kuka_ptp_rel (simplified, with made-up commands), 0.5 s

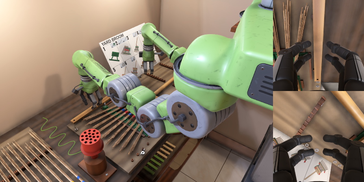R joints 12 20 59 26 50 -134 -93, 606 -308 85, 0 0 -100, -66 75 0, 22, tips 18 -20 130, 18 18 130, -18 17 130, -18 -18 130. L joints -11 45 32 19 140 118 -29, 670 81 63, -1 0 -100, 100 0 -1, 36, tips 19 26 147, 18 -26 147, -18 -26 147, -18 25 146. Torso joints 656. Base. Camera -34 554 748, 52 -61 -60, -77 -64 -2

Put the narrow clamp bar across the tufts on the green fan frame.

R: PTP_REL {A1 -3.06, A2 8.84, A3 -6.77, A4 -6.32, A5 -5.01, A6 7.23, A7 9.95}
R: GRIP(22.5)
R: SET_thumb({thumb_x 0.0, thumb_y -1.7, thumb_z 1.7})
R: SET_index({index_x 0.0, index_y 7.6, index_z 3.4})
R: SET_middle({middle_x 0.0, middle_y 7.6, middle_z 3.4})
R: SET_ring({ring_x 0.0, ring_y -6.1, ring_z 3.3})
L: PTP_REL {A1 0.00, A2 0.08, A3 -0.82, A4 0.89, A5 -0.13, A6 0.24, A7 -0.13}
L: GRIP(36.3)
SET_torso({t1 1.1})
